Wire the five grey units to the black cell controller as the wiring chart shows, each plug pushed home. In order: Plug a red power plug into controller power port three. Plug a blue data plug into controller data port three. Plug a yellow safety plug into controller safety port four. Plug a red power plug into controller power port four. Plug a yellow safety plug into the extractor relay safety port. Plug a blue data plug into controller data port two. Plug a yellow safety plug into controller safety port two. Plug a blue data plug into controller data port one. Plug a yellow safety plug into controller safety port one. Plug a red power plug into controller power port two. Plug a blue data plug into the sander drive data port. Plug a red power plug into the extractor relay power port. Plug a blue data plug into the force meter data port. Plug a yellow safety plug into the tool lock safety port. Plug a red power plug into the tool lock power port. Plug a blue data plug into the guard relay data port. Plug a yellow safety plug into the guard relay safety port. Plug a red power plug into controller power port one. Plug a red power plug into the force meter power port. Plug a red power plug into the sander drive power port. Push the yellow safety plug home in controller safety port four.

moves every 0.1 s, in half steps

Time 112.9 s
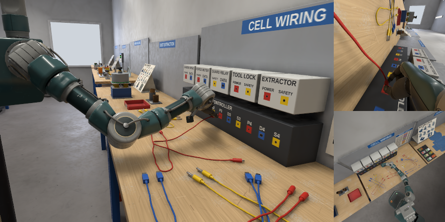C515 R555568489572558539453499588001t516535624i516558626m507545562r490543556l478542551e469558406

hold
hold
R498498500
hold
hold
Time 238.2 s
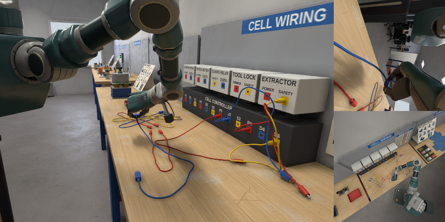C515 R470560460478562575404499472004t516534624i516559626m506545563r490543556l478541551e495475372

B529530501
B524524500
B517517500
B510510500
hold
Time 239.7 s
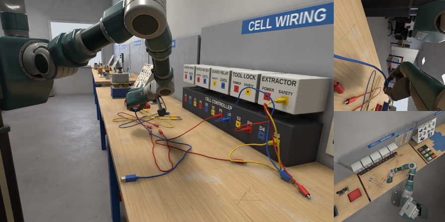C515 R469560481487558580402503482004t516534624i516559626m506545563r490543556l478541551e489476388

R587486584525552493500t500515495i502484494
R593486577523552493500t501518494i503481492
R600486571522554496500t502521492i504478490
R605488566520556498500t502524490i504475489
R610490559518556498500t503528488i505473487
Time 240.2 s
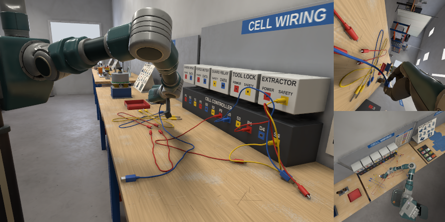C515 R498556501531541586405505532003t515534624i516558625m506545563r490543556l478541551e492491384

R613494554515558501500t504530487i506471486
R614502550509562504500i505471485
R609508543504560507500
R571508528502540508500
R531502514501520504500
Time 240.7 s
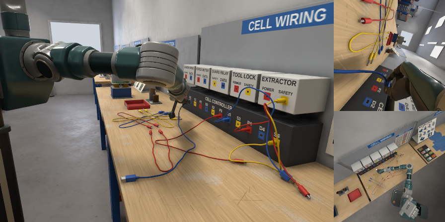C515 R525557511564539566429498570003t515534624i516558625m506545563r490543556l478541551e496508388

R514498507500512502500
R511500504500510502500t503523491i503478490
R511504504498508502500t502515495i502486494m500500499r500500499
R509504506498508502500t502514496i500486495
R508502509498506502500t505513496
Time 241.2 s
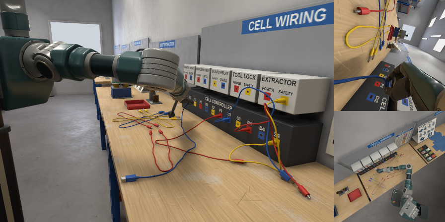C515 R528558512569541560435497576004t513534624i517559625m506545562r490543556l478542551e496511389

R509502506496506503500
R509502504496506503500
R509502504498508502500
R509504504498508502500
R509504502498508502500e504500509
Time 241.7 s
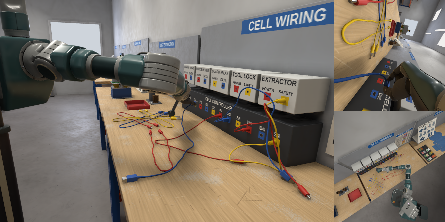C515 R532560513571544554441497581004t516533624i516559626m506545562r490543555l478542551e497513392

R509502502498508502500
R509502504498508502500
R509506504499508504500
R509504504498508502500
R516516517492518510500
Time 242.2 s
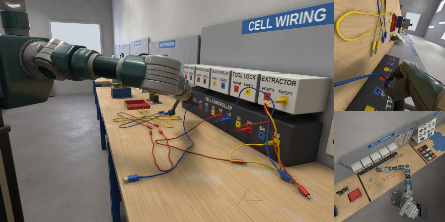C515 R536561515574548547448496585004t516533624i516559626m506545562r490543555l478542551e498515394

R528534535480536524500
R523534534480534524500t501516495i502484494m500500501e512532567
R508516517490516512500t502519493i503482492e507510533
Rt502522492i504479491
R497496495t502519493i503481493
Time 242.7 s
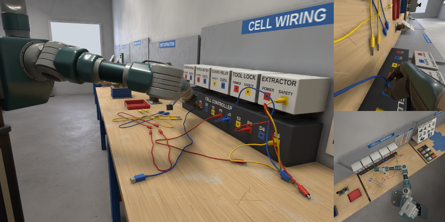C515 R540567519574561528465499594003t516533624i516559625m506545562r490543555l478542551e500520405

Rt501514495i502487495
hold
hold
hold
hold
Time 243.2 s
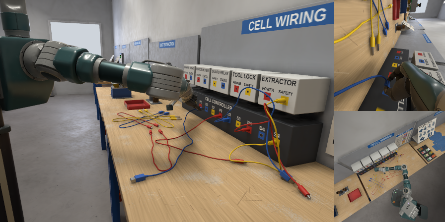C515 R540568519574561528465499594004t515533624i516559625m506545563r490543555l478542551e500520405

hold
hold
R500500500
R504500499
R504500499498498502500
R504500499
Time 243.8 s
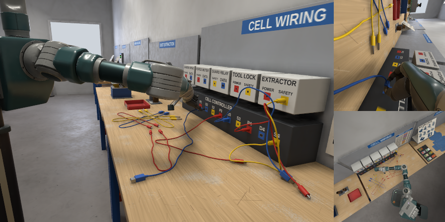C515 R541568519573562528464500593004t515533624i516559625m506545563r490543555l478542551e500520405

R504500501
R504500501
R504500501
R505498503
R505498503
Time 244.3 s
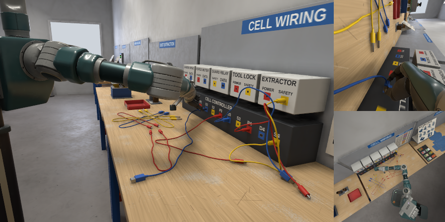C515 R544568520573562529464500593004t515533624i516559625m506545563r490543555l478542551e500520406

R504498501
R504500499
R502498500
R502498502t502516495i502485495
Rt502519493i503482493
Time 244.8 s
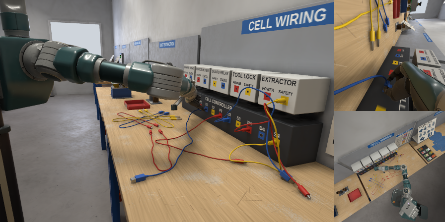C515 R545568520573563529464500593004t516533624i516559625m506545563r490543555l478542551e500520407

R504500499t503522492i504479492
R506500499t503525490i505476490
R508498500t503527489i504473488
R509498502t503530487i504471486
R513498502
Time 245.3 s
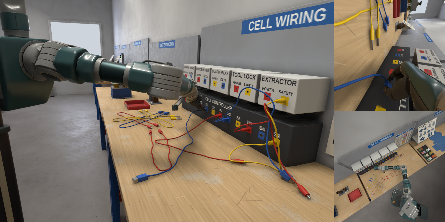C515 R546568521573563529464500593003t516534624i516558625m506545563r490543555l478542551e500520408

R515498501
R516500501
R518500500
hold
hold
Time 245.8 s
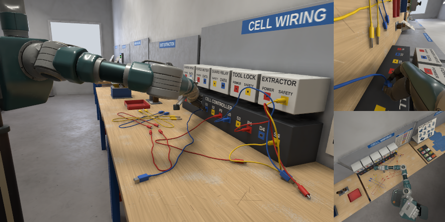C515 R547568521572563529463499593003t517534624i516558625m506545563r490543555l478542551e500521409

R510500500
hold
hold
R504500499t501527489i505474488
R498500498t500513496i502488496
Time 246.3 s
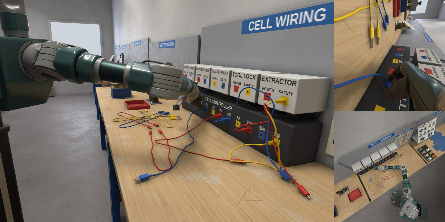C515 R547568521573563529463500593003t516534624i516558625m506545563r490543555l478542551e500521409

R498500498t501500500i500501500
R498500498t501499500
Rt501498500i500501500
R495496497i500501500
R478474492t500497500i499503500
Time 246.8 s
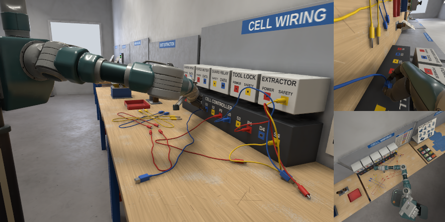C515 R546568521573562528464500593007t517531624i516562626m506545563r490543555l478542551e500521408

R457448488500502500500
R439426492500510500500
R427422501500518500500i500501500m500500502r500499502l500499501
R410444508500522498500t499500500i500501500m500499507r500498506l500498505
R395472513500524498500m500499505r500498505l500499504
